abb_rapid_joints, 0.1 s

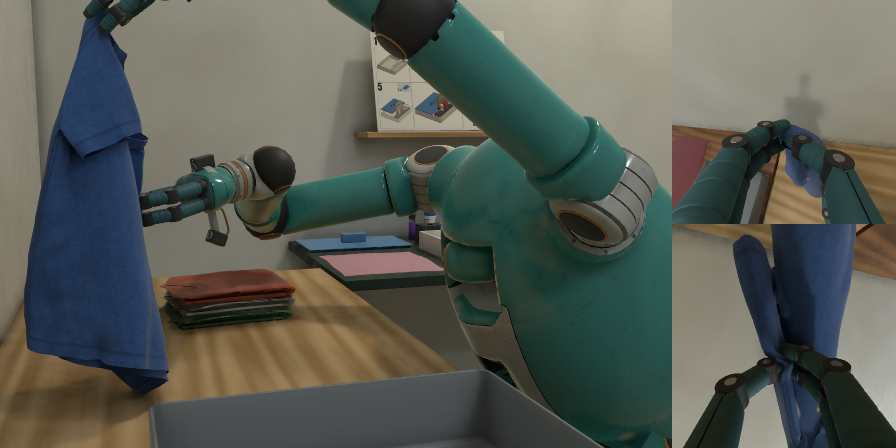R joints 95 46 -47 115 16 -65 -28, 646 31 238, 88 45 -17, -45 89 1, 0, tips 0 -5 146, 12 4 146, -12 5 148. L joints 157 36 -81 55 -115 100 -48, 672 86 471, 74 35 -57, 17 -93 -34, 0, tips 0 6 146, 12 -1 147, -12 -4 148. Torso joints 351. Base. Camera 686 1007 357, -30 -94 -14, -95 30 0
T_ROB_R: MoveAbsJ [95.4,45.6,-47.5,114.8,16.1,-64.8,-27.7], vmax, fine, tool0;
T_ROB_R: g_MoveTo 0.0;
T_ROB_R: Set_thumb [0.0,-4.6,145.9];
T_ROB_R: Set_index [11.5,3.8,146.2];
T_ROB_R: Set_middle [-11.5,5.0,147.7];
T_ROB_L: MoveAbsJ [156.8,36.3,-80.7,54.8,-114.6,99.6,-48.0], vmax, fine, tool0;
T_ROB_L: g_MoveTo 0.0;
T_ROB_L: Set_thumb [0.0,6.2,146.2];
T_ROB_L: Set_index [11.5,-1.2,146.9];
T_ROB_L: Set_middle [-11.5,-4.2,147.9];
Set_torso [350.9];
Set_base [0.0,0.0,0.0];

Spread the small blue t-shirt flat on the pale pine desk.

T_ROB_R: MoveAbsJ [97.1,47.9,-47.8,115.1,19.2,-64.9,-30.7], vmax, fine, tool0;
T_ROB_R: Set_thumb [0.0,28.4,122.9];
T_ROB_R: Set_index [11.5,-20.5,131.2];
T_ROB_R: Set_middle [-11.5,-23.5,130.1];
T_ROB_L: MoveAbsJ [156.5,38.6,-80.6,57.7,-114.2,98.7,-50.9], vmax, fine, tool0;
T_ROB_L: Set_thumb [0.0,-28.1,122.4];
T_ROB_L: Set_index [11.5,25.3,130.3];
T_ROB_L: Set_middle [-11.5,25.3,130.6];
